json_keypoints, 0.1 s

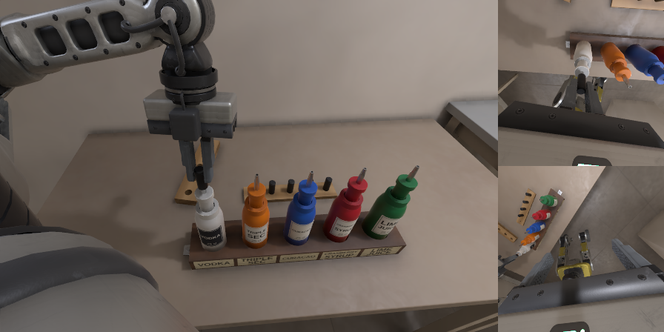R 371 -159 1302, 0 0 -100, 0 -100 0, 110. L 270 261 1031, -18 -11 -98, 51 -86 0, 15. Base. Head 36 45. Camera 106 48 1304, 57 42 -71, 59 -81 0
{"right": {"points": [371.1, -159.1, 1422.4, 371.1, -94.0, 1302.5, 371.0, -224.0, 1302.4]}, "left": {"points": [291.4, 274.3, 1148.8, 278.8, 246.2, 1031.5, 260.7, 276.7, 1031.5]}, "base": [0.0, 0.0, 0.000], "head": [0.629, 0.785]}

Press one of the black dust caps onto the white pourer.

{"left": {"points": [290.3, 273.7, 1128.9, 274.0, 252.2, 1011.5, 263.8, 269.4, 1011.5]}, "head": [0.627, 0.784]}
